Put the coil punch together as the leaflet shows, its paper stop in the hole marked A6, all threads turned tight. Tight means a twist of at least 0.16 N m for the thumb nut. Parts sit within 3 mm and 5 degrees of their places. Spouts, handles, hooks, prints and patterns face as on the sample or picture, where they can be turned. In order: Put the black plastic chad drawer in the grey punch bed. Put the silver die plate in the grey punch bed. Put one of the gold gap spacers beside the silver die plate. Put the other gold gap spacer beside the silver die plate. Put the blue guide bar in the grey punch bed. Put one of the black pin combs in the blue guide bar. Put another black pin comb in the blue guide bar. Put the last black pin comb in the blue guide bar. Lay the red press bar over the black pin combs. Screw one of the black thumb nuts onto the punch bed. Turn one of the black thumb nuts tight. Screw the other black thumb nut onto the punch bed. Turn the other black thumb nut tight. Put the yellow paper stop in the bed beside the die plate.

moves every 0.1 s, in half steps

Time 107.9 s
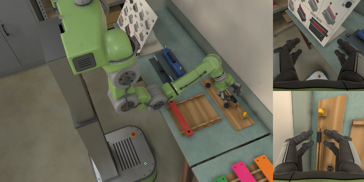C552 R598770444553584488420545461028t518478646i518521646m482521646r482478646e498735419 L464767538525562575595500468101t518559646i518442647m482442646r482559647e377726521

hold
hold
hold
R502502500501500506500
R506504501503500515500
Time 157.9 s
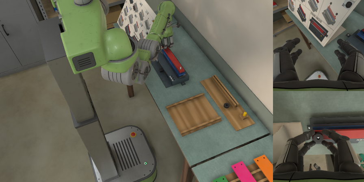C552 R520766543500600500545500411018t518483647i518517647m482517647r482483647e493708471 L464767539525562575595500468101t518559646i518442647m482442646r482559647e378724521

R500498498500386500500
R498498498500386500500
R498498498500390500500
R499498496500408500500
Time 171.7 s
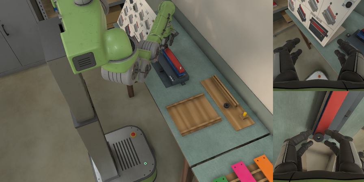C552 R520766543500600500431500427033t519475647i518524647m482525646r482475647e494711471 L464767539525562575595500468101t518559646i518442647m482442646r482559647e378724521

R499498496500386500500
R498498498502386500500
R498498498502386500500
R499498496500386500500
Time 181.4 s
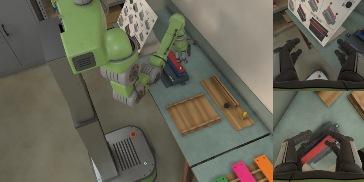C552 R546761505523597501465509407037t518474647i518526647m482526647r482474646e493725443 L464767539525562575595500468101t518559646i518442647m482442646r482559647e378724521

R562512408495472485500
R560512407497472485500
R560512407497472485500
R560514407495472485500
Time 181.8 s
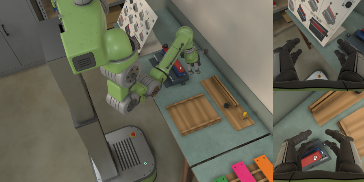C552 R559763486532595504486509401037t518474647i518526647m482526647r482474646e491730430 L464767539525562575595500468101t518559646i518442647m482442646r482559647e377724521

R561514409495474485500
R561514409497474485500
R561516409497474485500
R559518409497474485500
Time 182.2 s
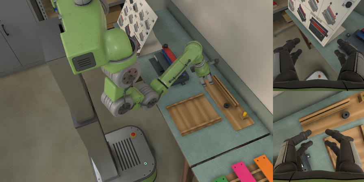C552 R572767468541591509506507400036t518474647i518526647m482526647r482474646e488735419 L464767539525562575595500468101t518559646i518442647m482442646r482559647e377724521

R559518409497472485500
R559520409497472485500
R558522413497474485500
R553522420497478485500
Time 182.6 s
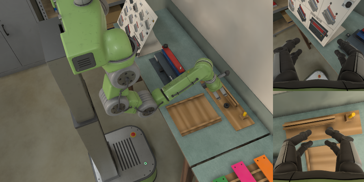C552 R585771450547587516526503404036t518474647i518526647m482526647r482474646e487738412 L464767538525562575595500468101t518559646i518442647m482442646r482559647e377724521

R542518438498482487500
R528516456497488491500
R515510474499494496500
R506508489
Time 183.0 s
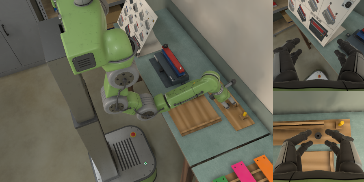C552 R592774440550584519535500406036t518474647i518526647m482526647r482474646e487739410 L464767538525561575595500468101t518559646i518442647m482442646r482559647e377724521

R501502496
hold
hold
hold
R500498500500498500500
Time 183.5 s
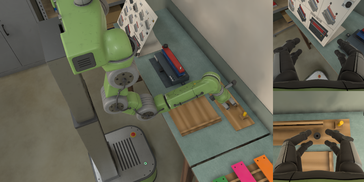C552 R592775439551584519536500407036t518474647i518526647m482526647r482474646e487739410 L464767538525561575595500468101t518559646i518442647m482442646r482559647e378724521

hold
hold
R498500500
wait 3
R500500500
hold
hold
R498500500
hold
R500502500497500504500t500505500i500494500m500495500r500505500
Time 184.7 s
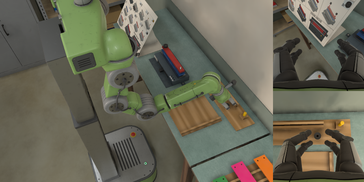C552 R592775440550584520536500407036t518474647i518526647m482526647r482474646e487739410 L464767538525561575595500468101t518559646i518442647m482442646r482559647e378724521

R502504502496500509500
R504508503493500517500t500505500i500494500m500495500
R506514503489500526500t500503499i500496499m500496499r500503499
R507516505488500532500t500510497i500486495m500487496r500513496
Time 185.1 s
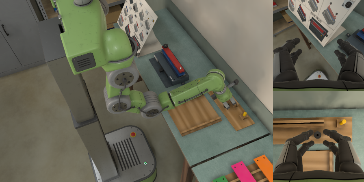C552 R592777440540590515536500407024t518480646i518520647m482521646r482479646e494736412 L464767538525561575595500468101t518559646i518442647m482442646r482559647e377724521

R509518506488500534500t500502500i500497499m500498500r500502500
R509518506486500534500t500506498i500490497m500491497r500509497
R507518505486500534500t500496501i500506502m500505502r500495502
R507518505488502532500t500496501i500506502
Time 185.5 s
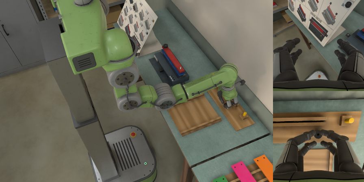C552 R594781442517598506537500407011t518485645i518512644m482513644r482487644e510729417 L464767538525561575595500468101t518559646i518442647m482442646r482559647e378724521

R505520505488502530500
R504524503492500523500
R502528500496498511500
R498524498
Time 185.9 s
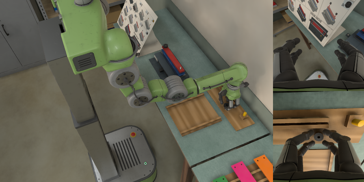C552 R595787442500600500536500407022t518481646i518519646m482519646r482481646e520723420 L465767539525562575595500468101t518559646i518442647m482442646r482559647e377724521

R496510499500500500500
R498500500
hold
hold
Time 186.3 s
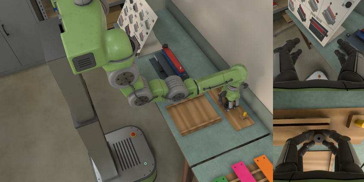C552 R594788442500600500536500407022t518481646i518519646m482519646r482481646e521723421 L464767538525561575595500468101t518559646i518442647m482442646r482559647e377724521

Rt500504500i500495500m500496500r500504500
hold
Rt500504500m500495500r500504500
Rt500504500i500495500m500495500r500504500
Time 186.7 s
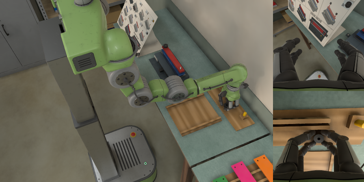C552 R594788442500600500536500407014t518485646i518514646m482515646r482485646e521723421 L464767538525562575595500468101t518559646i518442647m482442646r482559647e377724521

Rt500504500i500495500m500495500r500504500
Rt501504500i500495500m500495500r500504500
Rt501504500i500495500m500495500r500504500
Rt500504500i500499500m500495500r500499500
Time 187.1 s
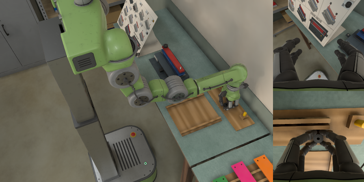C552 R594788442500600500536500407005t519489647i518510647m482510647r482488647e521723421 L464767538525561575595500468101t518559646i518442647m482442646r482559647e377724521

Rt500502499i500496498m500496498r500504498
Rt500505497i500490495m500491495r500511495
Rt500509495i500484492m500486492r500518492
Rt500510496i500484493m500485493
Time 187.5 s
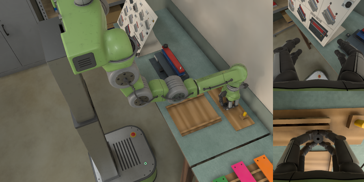C552 R594788442500600500536500407000t519491645i518508645m482508645r482489646e521723421 L464767538525562575595500468101t518559646i518442647m482442646r482559647e377724521

R493488503500498500500i500486494
R484470511500494500500r500516493
R468454529500486500500t499508496m500489495
R446448549500476500500i500488494
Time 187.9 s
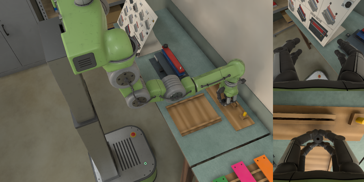C552 R590782446500600500543500410000t519493645i518506645m482505645r482492645e518722421 L464767538525561575595500468101t518559646i518442647m482442646r482559647e377724521

R429450566500468500500r500513495
R422454573500462500500
R419458577500462502500
R417462576500462502500
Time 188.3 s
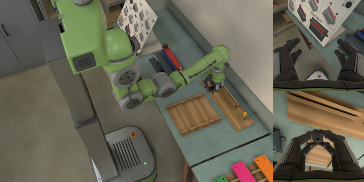C552 R576774460501600500562499421000t519493645i518506645m482506645r482493645e508722425 L464767539525561575595500468101t518559646i518442647m482442646r482559647e378724521

R417466576500460502500
R417468576500460502500
R417470578500460502500
R417472578502460502500
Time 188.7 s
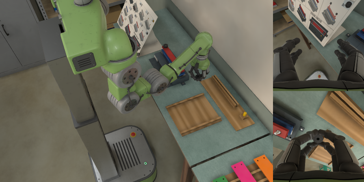C552 R557766478501600499583499445000t519493645i518506645m482506645r482493645e500719429 L464767539525562575595500468101t518559646i518442647m482442646r482559647e378724521

R417474578502462502500
R417480576502462500500
R427486566500466500500
R444492549500474502500
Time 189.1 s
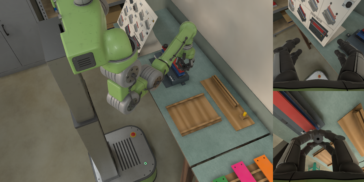C552 R543763492501600500594499466000t519493645i518506645m482506645r482493645e494717434 L464767539525562575595500468101t518559646i518442647m482442646r482559647e378724521

R466496532502484502500
R483502515502492500500
R493504503502496500500
hold
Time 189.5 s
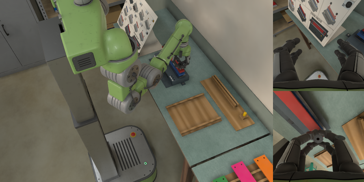C552 R538763497500600500597500474000t519493645i518506645m482506645r482493645e492717436 L464767539525562575595500468101t518559646i518442647m482442646r482559647e378724521

Ri501488495m501489495r501513494
R498500498i501488494m501489495r501513493
Ri501488495m501489495r501513494
Ri501487494m501489495r501513494
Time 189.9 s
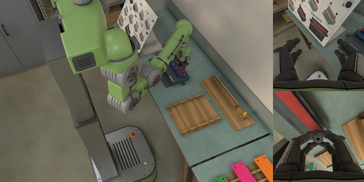C552 R538763497500600500597500474000t519493645i518506645m482506645r482493645e492717436 L464767539525562575595500468101t518559646i518442647m482442646r482559647e377724521

Ri501487494m501489495r501512494
Ri501487494m501488495r501512494
Rt498508496i501487494m501489495r501512494
Ri501488494m501489495r501513494
Ri501488494m501489495r501513494
R501498496i501488494m501488495r501513494
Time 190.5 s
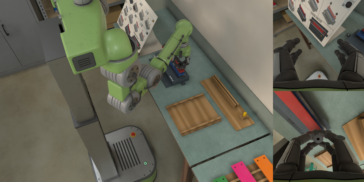C552 R538763497500600500597500474000t519493645i518506645m482506645r482493645e492717436 L464767539525562575595500468101t518559646i518442647m482442646r482559647e378724521

Ri502488494m502488495r501513494
Ri502488494m502488494r502512494
Ri502488494m502488494r502513494
Ri502488494m502488494r502513494
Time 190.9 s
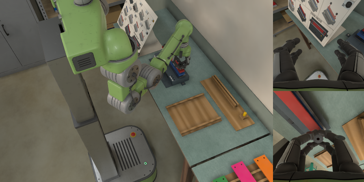C552 R538763496500600500597500474000t519493645i518506645m482506645r482493645e493717436 L464767539525562575595500468101t518559646i518442647m482442646r482559647e378724521

Ri502488494m502489494r502513493
R500504498i502488494m502489494r502513493
R501508496i502488495m502489495r502513494
R501512496i502488494m502488495r502512494e498498498
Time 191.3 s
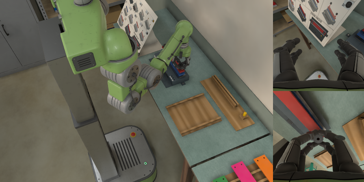C552 R538764496500600500596500474000t519493645i518506645m482506645r482493645e493717436 L464767539525562575595500468101t518559646i518442647m482442646r482559647e378724521

R499512496i502488494m502488495r502512494e498494498 Le500496500
Ri502487494m502488494r502512494
R498502498i502488494m502488494r502512494
Ri502488494m502489494r502512494
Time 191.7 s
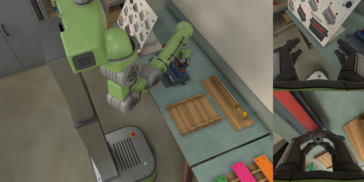C552 R538766496500600500596500474000t519493645i518506645m482506645r482493645e492717436 L464767539525562575595500468101t518559646i518442647m482442646r482559647e378724521

Ri502488494m502489494r502512494
Rt499510495i502485492m502486493r502514493
R498500498t499513493i502480489m502481490r502519490
R498502498t499514492i502479488m502480489r502520489
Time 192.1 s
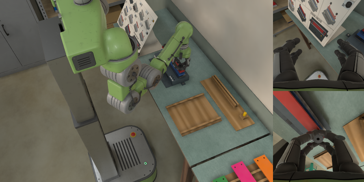C552 R538766496500600500597500474000t519494645i518506645m482505645r482494644e492717436 L464767539525562575595500468101t518559646i518442647m482442646r482559647e378724521

R499504496i502478488m502480489r502521489
Rt498514493i502478488m502479489r502520489
R499502496500506500500i502478488m502479489r502520489
R498502498500514500500i502479488m502481490r502518490
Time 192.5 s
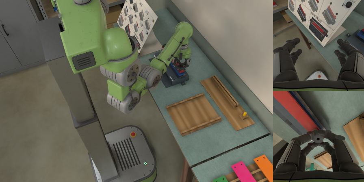C552 R538766496500600500596500471000t519494645i518505645m482504644r482495644e492717436 L464767539525562575595500468101t518559646i518442647m482442646r482559647e378724521

R498502498500532500500i502479489m502481490r502518491
R498502498500552500500i502479489m502481490r502518491
R498502498498578502500i502479488m502481489r502518490
R498502498500600502500i502479488m502481489r502518490
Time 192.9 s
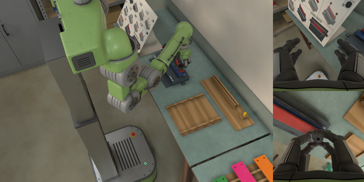C552 R538766496500600500575500434000t519494645i518505645m482505645r482496644e493719436 L464767539525562575595500468101t518559646i518442647m482442646r482559647e378724521

R498502498500610500500i502479488m502481489r502517490
R498502498500612500500i502479488m502481489r502517490
R498502498500612500500i502479488m502481489r502517490
R500502498500614500500i502479488m502481489r502517490
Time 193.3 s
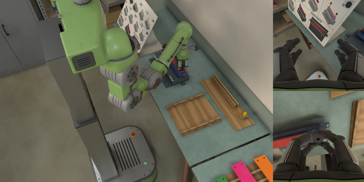C552 R538766496500600500505500400000t519494645i518505645m482504645r482496644e493723437 L464767539525562575595500468101t518559646i518442647m482442646r482559647e378724521

R500502498500614500500i502479488m502481489r502517490
R500502498500614502500i502479488m502481489r502517490
R500502498500612502500i502479488m502481489r502517490
R501502496500612500500i502479488m502481490r502517491
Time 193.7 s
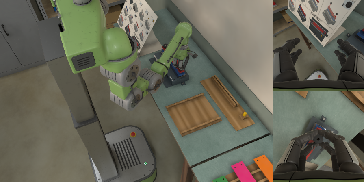C552 R538766496500600500432500427000t519494645i518505645m482504645r482496644e494726438 L464767539525562575595500468101t518559646i518442647m482442646r482559647e378724521

R501502496500612500500i502479488m502481490r502517491e500502500 Le500502500
R501502496500612500500i502479488m502481490r502517491
R501502496500612500500i502479488m502481489r502517490e502498500 Le500502500
R501502496500614500500t498515492i502479488m502481489r502517490
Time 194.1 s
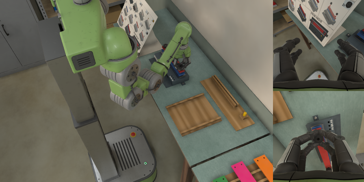C552 R538766496500600500401500488000t519494645i518505645m482505645r482496644e494727438 L464767539525562575595500468101t518559646i518442647m482442646r482559647e378724521

R501502496500614500500i502479488m502481489r502517490
R501502496500612500500i502479488m502481490r502517491
R501502494500612500500i502479488m502481489r502517491
R501502494502612500500i502479488m502481489r502517491
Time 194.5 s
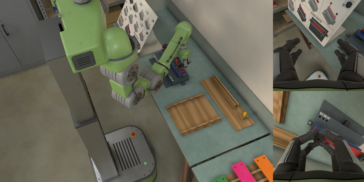C552 R538766497500600500429500570000t519494645i518505645m482505645r482496644e494730439 L464767539525562575595500468101t518559646i518442647m482442646r482559647e378724521

R501502494502612500500i502478488m502480489r502517491
R501502494500612500500i502479488m502481489r502517491
R501502494500614500500i502479488m502480489r503516491
R499502494500612500500i502479488m503480489r503516491
